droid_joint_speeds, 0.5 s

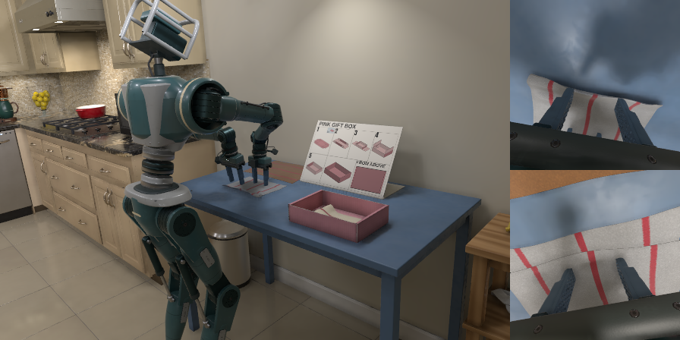R joints 77 1 -113 60 92 -65 -120, 489 10 815, -4 -1 -100, 0 -100 1, 60. L joints 57 18 -90 111 48 -92 91, 343 6 862, 17 0 -99, 1 100 0, 60. Torso joints 456. Base. Camera -709 -1260 1374, 65 71 -28, 72 -69 -7

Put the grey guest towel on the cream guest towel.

[0.00, 0.00, 0.00, 0.00, 0.00, 0.00, 0.00, 0.46, -0.03, -0.03, -0.05, -0.25, -0.17, 0.18, -0.13, 0.46, 0.000, 0.000, 0.000, 0.000]
